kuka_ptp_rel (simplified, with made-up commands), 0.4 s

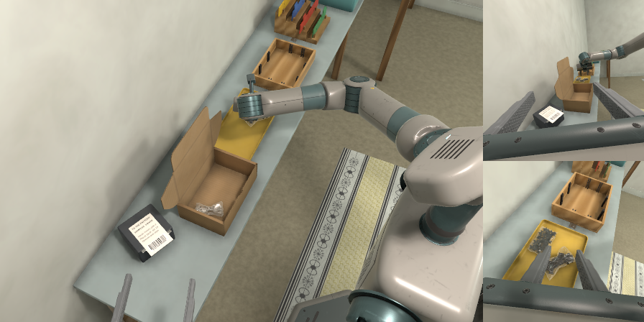R joints 52 44 -59 99 -157 113 104, 654 -465 78, 22 -65 -72, -94 -34 3, 54. L joints 6 36 23 123 109 -73 139, 505 274 292, 43 -90 -10, -90 -43 -3, 128. Torso joints 706. Camera 177 488 1242, 29 -50 -82, -87 -49 0

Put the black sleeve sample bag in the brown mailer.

R: PTP_REL {A1 9.10, A2 0.55, A3 -12.56, A4 -3.72, A5 10.86, A6 -0.12, A7 13.45}
R: GRIP(56.6)
L: PTP_REL {A1 -0.03, A2 0.00, A3 0.04, A4 0.06, A5 0.01, A6 0.00, A7 0.02}
